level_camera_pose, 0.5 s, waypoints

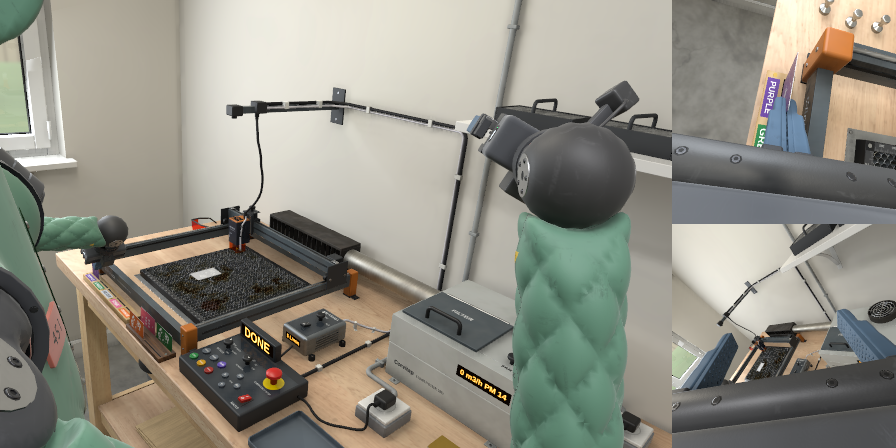R 233 114 618, 13 10 99, 90 40 -16, 110. L -672 724 1429, -44 76 47, 73 0 68, 0. Base. Camera 790, 3 35 94, 100 -8 0
R558529404513510599590540484110 L332681607456576547573500568000 B500500500

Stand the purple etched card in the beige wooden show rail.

L332680607456576547573500568020
